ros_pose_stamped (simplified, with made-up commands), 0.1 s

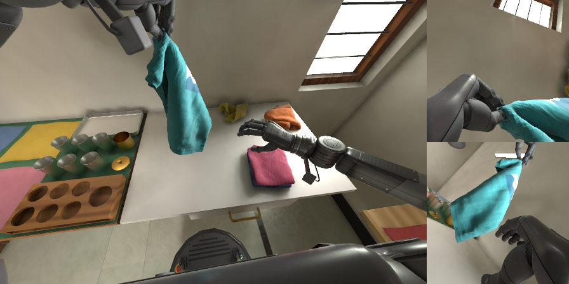R 389 -179 1000, 46 58 -67, 34 58 74, 70, tips 15 4 124, 21 89 126, 4 89 125, -12 89 122, -27 88 110. L 469 41 1300, 68 4 -73, -50 75 -44, 0, tips 16 -39 125, 23 -53 126, 4 -48 126, -12 -47 121, -28 -49 109. Base. Head -8 48. Camera 88 -13 1381, 63 -9 -77, -14 -99 0
right_pose: {position: {x: 0.3890, y: -0.1789, z: 0.9999}, orientation: {x: 0.258, y: 0.877, z: 0.377, w: 0.150}}
right_gripper: {position: 0.0699}
right_thumb: {thumb_x: 0.0147, thumb_y: 0.0042, thumb_z: 0.1243}
right_index: {index_x: 0.0212, index_y: 0.0888, index_z: 0.1256}
right_middle: {middle_x: 0.0040, middle_y: 0.0894, middle_z: 0.1252}
right_ring: {ring_x: -0.0125, ring_y: 0.0893, ring_z: 0.1218}
right_little: {little_x: -0.0270, little_y: 0.0879, little_z: 0.1095}
left_pose: {position: {x: 0.4685, y: 0.0411, z: 1.3004}, orientation: {x: -0.338, y: 0.866, z: -0.115, w: 0.351}}
left_gripper: {position: 0.0000}
left_thumb: {thumb_x: 0.0159, thumb_y: -0.0395, thumb_z: 0.1248}
left_index: {index_x: 0.0226, index_y: -0.0530, index_z: 0.1265}
left_middle: {middle_x: 0.0042, middle_y: -0.0484, middle_z: 0.1256}
left_ring: {ring_x: -0.0124, ring_y: -0.0468, ring_z: 0.1212}
left_little: {little_x: -0.0278, little_y: -0.0489, little_z: 0.1094}
base: {forward: 0.0000, left: 0.0000, turn_left: 0.000}
head: {pan: -0.140, tilt: 0.837}

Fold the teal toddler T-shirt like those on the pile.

right_pose: {position: {x: 0.3890, y: -0.1790, z: 0.9999}, orientation: {x: 0.258, y: 0.877, z: 0.378, w: 0.150}}
right_gripper: {position: 0.0695}
right_thumb: {thumb_x: 0.0148, thumb_y: 0.0050, thumb_z: 0.1243}
right_index: {index_x: 0.0211, index_y: 0.0885, index_z: 0.1256}
right_middle: {middle_x: 0.0041, middle_y: 0.0895, middle_z: 0.1250}
right_ring: {ring_x: -0.0124, ring_y: 0.0890, ring_z: 0.1218}
right_little: {little_x: -0.0278, little_y: 0.0915, little_z: 0.1081}
left_pose: {position: {x: 0.4684, y: 0.0410, z: 1.3005}, orientation: {x: -0.338, y: 0.866, z: -0.114, w: 0.351}}
left_gripper: {position: 0.0004}
left_thumb: {thumb_x: 0.0215, thumb_y: -0.0838, thumb_z: 0.0972}
left_index: {index_x: 0.0174, index_y: -0.0242, index_z: 0.1112}
left_middle: {middle_x: 0.0052, middle_y: -0.0364, middle_z: 0.1180}
left_ring: {ring_x: -0.0124, ring_y: -0.0466, ring_z: 0.1211}
left_little: {little_x: -0.0277, little_y: -0.0488, little_z: 0.1094}
base: {forward: 0.0001, left: 0.0000, turn_left: 0.000}
